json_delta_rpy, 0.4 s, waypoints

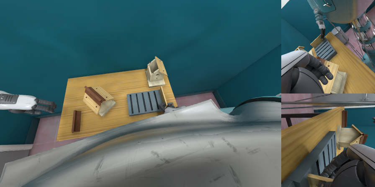R 242 -226 67, 70 -9 -71, 14 99 1, 4, tips 15 37 124, 21 55 125, 4 56 125. L 327 338 239, 0 0 -100, 10 99 0, 38, tips 15 -20 124, 21 -73 125, 4 -73 125. Base. Camera 95 -18 651, 42 -13 -90, -29 -96 0

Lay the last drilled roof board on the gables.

{"right": {"position": {"x": -0.3, "y": -0.8, "z": 3.0}, "grip": 0.00, "thumb": {"thumb_x": 1.6, "thumb_y": 17.0, "thumb_z": -5.7}, "index": {"index_x": -1.0, "index_y": -11.9, "index_z": -4.0}, "middle": {"middle_x": 0.7, "middle_y": -4.8, "middle_z": -2.0}}, "left": {"position": {"x": -0.3, "y": 0.1, "z": 0.0}, "grip": 0.40, "thumb": {"thumb_x": 0.0, "thumb_y": 0.1, "thumb_z": 0.0}, "index": {"index_x": 0.0, "index_y": -0.6, "index_z": 0.1}, "middle": {"middle_x": 0.0, "middle_y": 0.0, "middle_z": 0.2}}}
